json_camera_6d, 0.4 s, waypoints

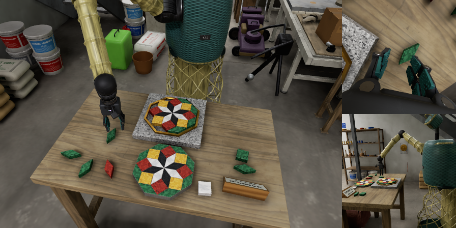R -257 49 1076, 0 71 70, -99 9 -9, 53. Base. Camera 852, 1 -72 -69
{"arm": {"position": [-0.257, 0.049, 1.076], "rotation": [0.126, 0.695, -0.707, -0.992, 0.085, -0.093], "gripper": 0.053}, "base": [0.000, 0.000, 0.000]}

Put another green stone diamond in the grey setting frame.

{"arm": {"position": [-0.282, 0.064, 1.070], "rotation": [0.100, 0.698, -0.709, -0.995, 0.061, -0.079], "gripper": 0.053}, "base": [0.000, 0.000, 0.000]}
